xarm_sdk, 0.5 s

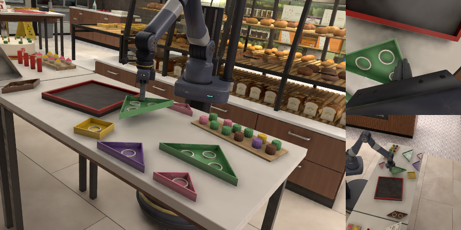R 506 -166 883, -1 0 -100, -97 -24 1, 2. Base. Camera 1618 163 1269, -92 -16 -36, -21 97 11
arm.set_servo_cartesian([506.2, -165.8, 883.4, 179.7, 0.3, -76.3])
arm.set_gripper_position(19)
base.move(0.0, 0.0, 0.0)

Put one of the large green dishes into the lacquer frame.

arm.set_servo_cartesian([511.8, -251.9, 914.6, 179.8, 0.1, -108.6])
arm.set_gripper_position(3)
